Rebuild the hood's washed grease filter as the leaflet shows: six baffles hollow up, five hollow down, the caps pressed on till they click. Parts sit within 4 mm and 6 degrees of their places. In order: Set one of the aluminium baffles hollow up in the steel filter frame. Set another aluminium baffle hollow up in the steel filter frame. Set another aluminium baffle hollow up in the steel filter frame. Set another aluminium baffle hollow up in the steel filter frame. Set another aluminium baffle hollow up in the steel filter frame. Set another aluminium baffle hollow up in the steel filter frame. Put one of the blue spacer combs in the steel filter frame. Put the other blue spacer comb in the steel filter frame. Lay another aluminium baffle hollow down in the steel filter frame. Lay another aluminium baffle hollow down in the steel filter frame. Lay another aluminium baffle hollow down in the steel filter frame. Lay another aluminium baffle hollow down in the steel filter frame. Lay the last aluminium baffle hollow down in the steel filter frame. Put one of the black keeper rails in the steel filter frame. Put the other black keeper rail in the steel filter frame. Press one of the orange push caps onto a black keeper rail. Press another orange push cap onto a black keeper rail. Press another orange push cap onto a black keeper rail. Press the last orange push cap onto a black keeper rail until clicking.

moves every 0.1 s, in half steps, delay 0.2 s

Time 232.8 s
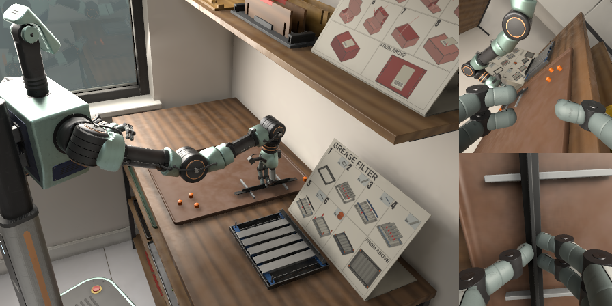C532 R541733574499600503460497592001t500490645i512508647m488508647e474687533 L409713604573501432456578455033t500526629i512476630m488476630e304731596

R495448506507500500500m500491496
R484436529522504499500
R472432556539508499500
R449434573554508502500
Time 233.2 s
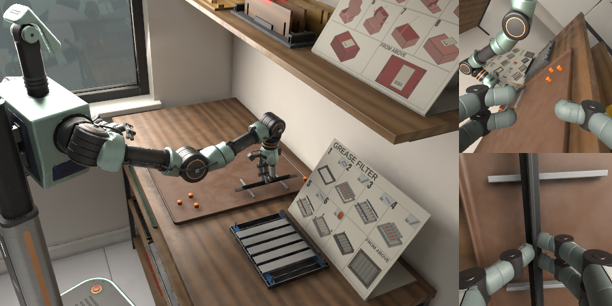C532 R541728574499600505460495591000t500491645i512508647m488508647e474687532 L409713604573501432456578455033t500526629i512476630m488476630e304731596

R431432579564504505500
R418430561560502507500
R418428537556504505500
R429432498547506500500
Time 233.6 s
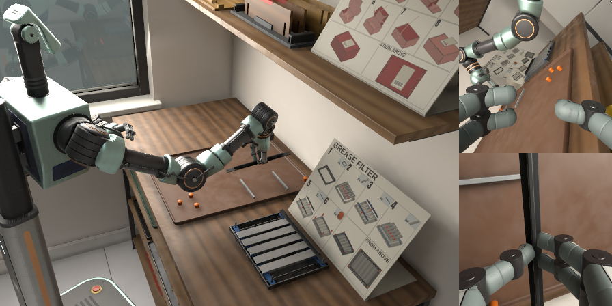C532 R530713591499590543464459584000t500491645i512508647m488508647e471697524 L409713604573501432456578455033t500526629i512476630m488476630e304731596

R440440470539508496500
R424444462532504496500
R397448462527498500500
R362456468522488506500
